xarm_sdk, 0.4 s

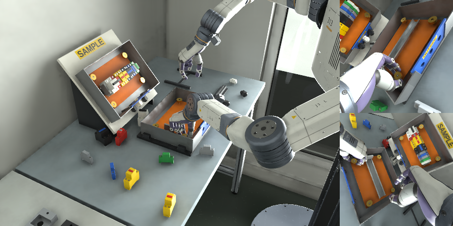R 501 -281 192, -14 -2 -99, 98 12 -14, 18, tips 15 24 124, 15 71 126, 7 44 74, -10 40 66, -21 39 59. L 535 -95 42, -3 5 -100, -54 84 6, 19, tips 15 -30 125, 24 -64 126, 6 -64 126, -10 -40 66, -21 -39 60. Base. Camera 624 859 837, -3 -81 -59, -100 3 0
right.set_servo_cartesian([501.2, -281.4, 192.1, -171.7, 0.1, 97.1])
right.set_gripper_position(162)
right.move_thumb(14.5, 23.8, 124.2)
right.move_index(15.2, 70.5, 125.5)
right.move_middle(6.6, 43.6, 73.7)
right.move_ring(-9.8, 40.3, 66.0)
right.move_little(-21.4, 39.3, 59.2)
left.set_servo_cartesian([534.9, -95.4, 41.8, 176.4, 0.0, -147.1])
left.set_gripper_position(170)
left.move_thumb(15.1, -29.9, 124.8)
left.move_index(24.1, -64.0, 125.8)
left.move_middle(5.8, -64.3, 126.1)
left.move_ring(-9.9, -40.4, 66.3)
left.move_little(-21.3, -39.0, 59.7)
base.move(0.0, 0.0, 0.0)

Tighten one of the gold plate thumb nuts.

right.set_servo_cartesian([501.1, -281.3, 192.2, -171.7, 0.2, 97.1])
right.move_thumb(14.7, 23.7, 124.2)
right.move_index(14.9, 70.8, 125.4)
right.move_middle(6.6, 43.7, 73.9)
right.move_ring(-9.8, 40.3, 65.8)
right.move_little(-20.7, 39.0, 59.4)
left.set_servo_cartesian([534.9, -94.0, 42.0, 176.4, 0.0, -152.9])
left.set_gripper_position(2)
left.move_thumb(19.1, -63.8, 110.0)
left.move_index(21.0, -47.4, 119.5)
left.move_middle(5.8, -47.0, 117.7)
left.move_ring(-9.8, -40.3, 62.0)
left.move_little(-20.4, -39.0, 56.5)
